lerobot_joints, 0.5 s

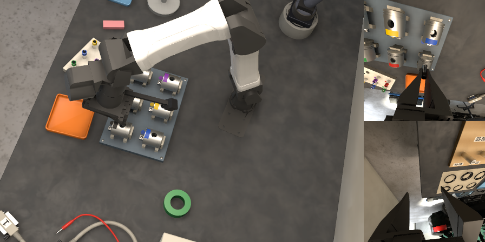R joints -10 -6 109 56 75 -24, 352 -325 127, 37 19 -91, -30 95 8, 75. L joints -39 16 94 65 87 -32, 302 517 82, 9 1 -100, -12 99 0, 11. Camera 128 1020 1205, 4 -44 -89, -92 -37 14
{"right_j1.pos": -10.0, "right_j2.pos": -5.7, "right_j3.pos": 109.1, "right_j4.pos": 56.4, "right_j5.pos": 75.2, "right_j6.pos": -24.2, "right_grip.pos": 100, "left_j1.pos": -39.3, "left_j2.pos": 16.2, "left_j3.pos": 94.3, "left_j4.pos": 65.4, "left_j5.pos": 87.1, "left_j6.pos": -32.2, "left_grip.pos": 14}

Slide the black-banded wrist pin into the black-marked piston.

{"right_j1.pos": -10.0, "right_j2.pos": -5.7, "right_j3.pos": 109.1, "right_j4.pos": 56.4, "right_j5.pos": 75.2, "right_j6.pos": -24.2, "right_grip.pos": 100, "left_j1.pos": -39.5, "left_j2.pos": 13.9, "left_j3.pos": 98.1, "left_j4.pos": 60.9, "left_j5.pos": 86.6, "left_j6.pos": -32.4, "left_grip.pos": 1}
